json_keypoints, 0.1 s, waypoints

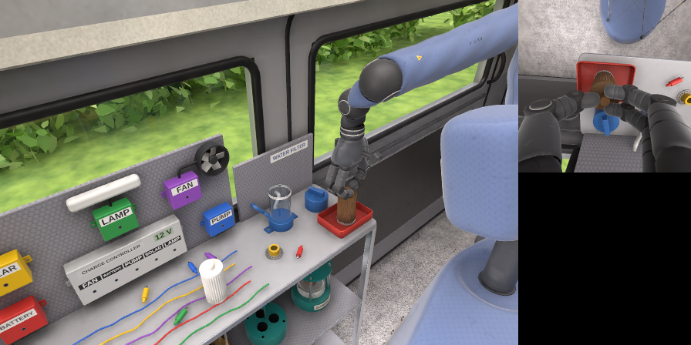R 473 -199 107, -1 0 -100, -1 100 0, 5, tips 0 -18 158, 15 8 159, -15 10 160. Camera -15 420 676, 70 -47 -54, -59 -80 -7
{"arm": {"points": [473.6, -198.0, 227.2, 472.9, -210.8, 107.3, 472.6, -186.2, 107.2], "thumb": [0.0, -18.1, 158.4], "index": [15.2, 8.3, 159.3], "middle": [-15.2, 9.8, 159.8]}}

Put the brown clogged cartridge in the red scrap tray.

{"arm": {"points": [473.0, -197.9, 229.2, 473.0, -222.9, 109.4, 472.6, -174.0, 109.1], "thumb": [0.0, -26.6, 159.2], "index": [15.2, 25.0, 160.3], "middle": [-15.2, 25.1, 160.6]}}
